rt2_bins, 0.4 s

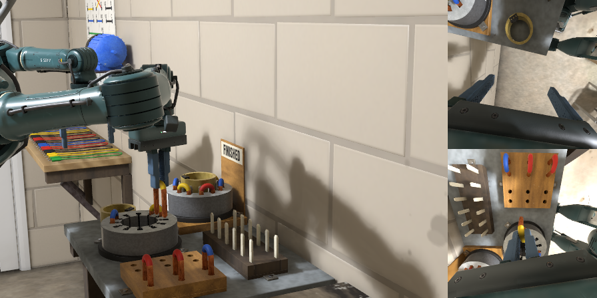R 401 -162 1030, 0 0 -100, -97 -25 0, 11. L 349 268 1047, 2 1 -100, -100 0 -2, 110. Base. Camera -1 -1438 1367, 39 90 -20, 92 -40 -2

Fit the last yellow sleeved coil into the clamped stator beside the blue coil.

0 92 181 122 126 127 164 255 128 128 128 128 128 128 0 128 128 128
